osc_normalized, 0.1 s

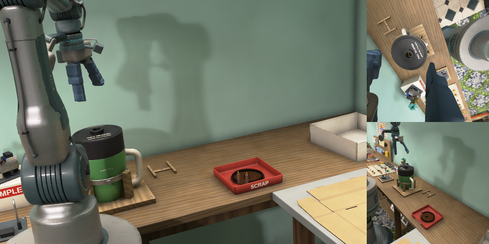R 364 53 361, -1 -1 -100, -98 22 1, 90. Camera -866 -457 681, 93 17 -31, 15 -98 -10

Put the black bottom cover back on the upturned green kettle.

done
